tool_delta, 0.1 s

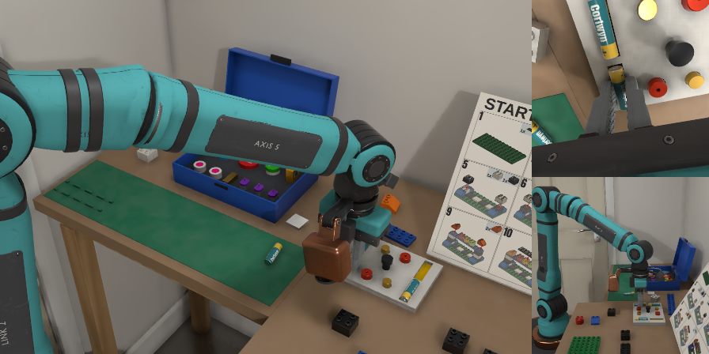R 143 778 809, 0 100 0, 83 0 -56, 13. Camera 1582, 0 59 80, 100 0 0

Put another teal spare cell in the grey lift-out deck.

R500500500500500500514
